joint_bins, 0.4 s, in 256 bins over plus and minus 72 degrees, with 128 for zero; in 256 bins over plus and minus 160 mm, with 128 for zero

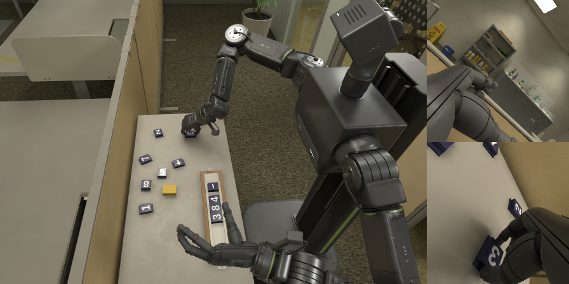R joints 96 52 -123 123 35 -76 83, 481 -244 14, -1 -33 -94, 100 -2 0, 20, tips 12 17 105, 12 62 106, 6 37 62, -8 34 55, -18 33 50. L joints -11 60 33 126 88 -30 78, 478 311 339, 45 -89 3, -89 -45 -5, 81, tips 13 10 103, 18 -89 104, 3 -89 105, -11 -90 102, -24 -88 86. Torso joints 632. Base. Camera 510 568 829, -11 -68 -73, -99 11 4

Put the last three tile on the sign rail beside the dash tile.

131 129 129 131 130 127 125 15 128 129 128 128 127 128 128 128 125 128 128 126 128 128 126 128 128 128 128 128 128 128 255 128 128 128 128 128 128 128 128 128 128 128 128 128 128 128 128 128 128 128
